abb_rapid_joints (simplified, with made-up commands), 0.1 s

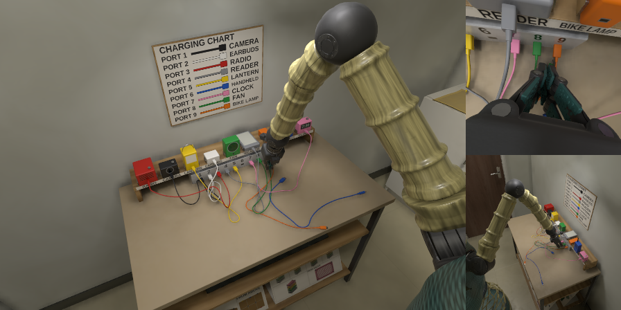R joints 145 16 -39 119 -12 -3 40, 537 -684 46, 16 -37 -91, -92 -39 0, 3. Torso joints 477. Base. Camera 477 211 852, 18 -74 -64, -98 -19 -5
MoveAbsJ [145.2,16.3,-39.0,118.9,-11.6,-3.1,39.6], v10, fine, tool0;
g_MoveTo 2.9;
Set_torso [477.2];
Set_base [0.0,0.0,0.0];

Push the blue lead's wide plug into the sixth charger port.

MoveAbsJ [144.2,16.7,-38.7,118.8,-11.4,-2.2,39.7], v60, fine, tool0;
g_MoveTo 6.5;
